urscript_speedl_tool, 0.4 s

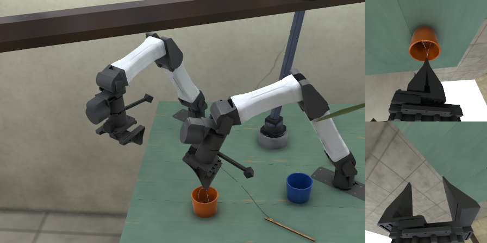R -217 1005 1396, 3 100 3, 79 -1 -61, 75. L 19 1028 1165, -37 93 7, -44 -11 -89, 0. Camera 1126, -3 56 83, 100 5 0

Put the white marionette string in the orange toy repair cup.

speedl(in_tool([0.000, 0.000, 0.000, 0.00, 0.00, 0.00]), a=5) # right
rq_move(0) # right
speedl(in_tool([0.040, -0.009, 0.096, 0.17, 0.08, -0.07]), a=5) # left
rq_move(255) # left
